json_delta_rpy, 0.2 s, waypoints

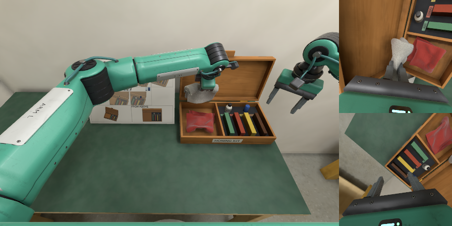R 533 -406 1023, 0 1 -100, 59 80 1, 70. L 686 -146 984, 44 0 -90, -90 0 -44, 13. Base. Head 0 48. Camera 134 -3 1434, 66 0 -75, 0 -100 0

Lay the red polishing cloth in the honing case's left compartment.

{"left": {"position": {"x": 23.7, "y": -0.1, "z": -16.6}, "rotation": {"roll": 0.1, "pitch": -3.4, "yaw": 0.0}, "grip": 0.08}, "base": {"forward": 0.0, "left": -0.1, "turn_left": 0.0}}
